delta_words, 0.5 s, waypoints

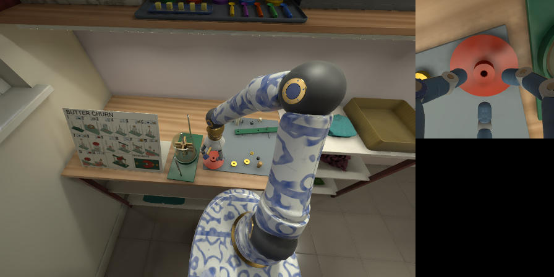R 28 665 384, 0 100 -1, -59 0 81, 47, tips 0 -32 147, 27 15 146, -27 16 147. Base. Camera 738, 0 81 58, 100 0 0

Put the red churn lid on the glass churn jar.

R down 38 ccw 5 open 1t500500500i500500500m500500500
